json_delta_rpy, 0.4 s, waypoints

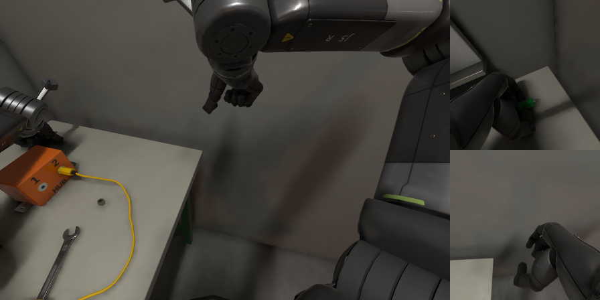R 439 -239 227, 29 11 -95, 35 -94 0, 18, tips 17 24 106, 17 70 108, 6 44 74, -10 40 66, -22 39 59. L 802 159 -4, 24 -20 -95, -65 -76 0, 9, tips 17 -29 106, 18 -62 108, 6 -43 74, -10 -40 66, -22 -39 60. Base. Head -33 36. Camera 159 -49 430, 56 -44 -70, -54 -84 10

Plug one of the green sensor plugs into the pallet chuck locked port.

{"right": {"position": {"x": 0.5, "y": 0.0, "z": -0.1}, "rotation": {"roll": -0.1, "pitch": -0.2, "yaw": 0.0}, "thumb": {"thumb_x": 0.0, "thumb_y": -0.6, "thumb_z": 0.0}, "index": {"index_x": -0.3, "index_y": -0.3, "index_z": -0.2}, "middle": {"middle_x": 0.4, "middle_y": 0.0, "middle_z": -0.7}, "ring": {"ring_x": -0.1, "ring_y": 0.0, "ring_z": 0.1}, "little": {"little_x": 0.3, "little_y": 0.3, "little_z": -0.1}}, "left": {"position": {"x": -0.5, "y": 1.2, "z": -2.7}, "rotation": {"roll": 0.2, "pitch": 0.0, "yaw": -0.8}, "grip": 0.03, "thumb": {"thumb_x": 0.2, "thumb_y": -4.7, "thumb_z": -1.5}, "index": {"index_x": 0.8, "index_y": 6.7, "index_z": -2.4}, "middle": {"middle_x": 0.0, "middle_y": 0.0, "middle_z": -1.0}, "ring": {"ring_x": 0.0, "ring_y": 0.0, "ring_z": -0.1}, "little": {"little_x": 0.3, "little_y": 0.5, "little_z": 0.5}}, "base": {"forward": -0.3, "left": 0.1, "turn_left": 0.0}, "head": {"pan": 0.2, "tilt": 0.0}}
